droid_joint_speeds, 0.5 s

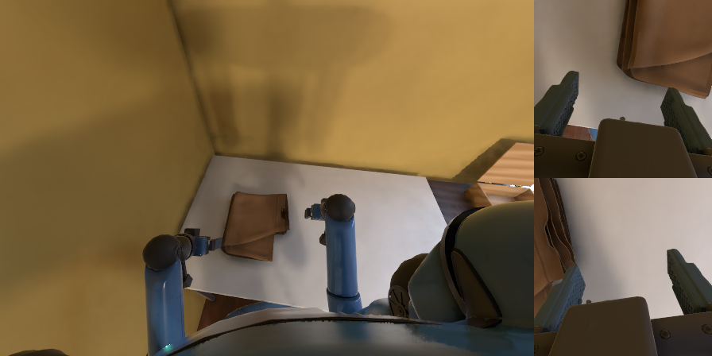R joints 10 -12 138 -3 -105 6, 394 -282 180, 36 -11 -93, -29 -96 1, 91. L joints -9 -16 144 8 -103 -4, 376 139 201, 40 -19 -90, -30 -95 7, 91. Torso joints 708. Base. Head -12 52. Camera 103 -16 847, 60 -13 -79, -21 -98 0

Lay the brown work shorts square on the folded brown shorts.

[0.58, -0.25, 0.18, 0.26, 0.13, -0.47, 0.00, 0.07, -0.09, 0.08, 0.03, 0.03, -0.05, 0.01, 0.000, 0.000, 0.000, 0.000, 0.00, 0.00]
